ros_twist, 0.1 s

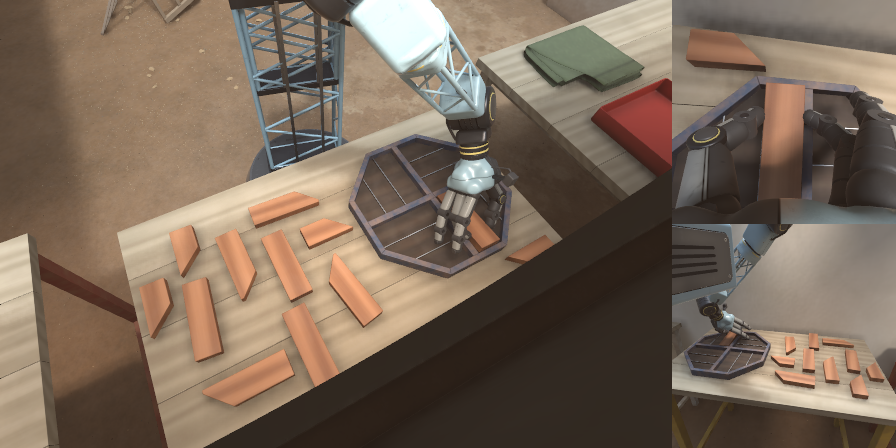R 670 325 851, 61 9 -79, 25 -96 9, 49, tips 0 -37 175, 30 94 177, 0 35 177, -30 94 177. Base. Camera 983 -105 1586, -47 12 -88, 22 97 1

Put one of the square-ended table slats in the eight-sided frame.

twist: {linear: {x: 0.000, y: 0.000, z: 0.000}, angular: {x: 0.00, y: 0.00, z: 0.00}}
gripper: {position: 0.037}
thumb: {thumb_x: 0.000, thumb_y: -0.076, thumb_z: 0.015}
index: {index_x: 0.000, index_y: 0.000, index_z: 0.000}
middle: {middle_x: 0.000, middle_y: 0.111, middle_z: 0.025}
ring: {ring_x: 0.000, ring_y: 0.000, ring_z: 0.000}
cmd_vel: {linear: {x: 0.000, y: 0.000}, angular: {z: 0.00}}
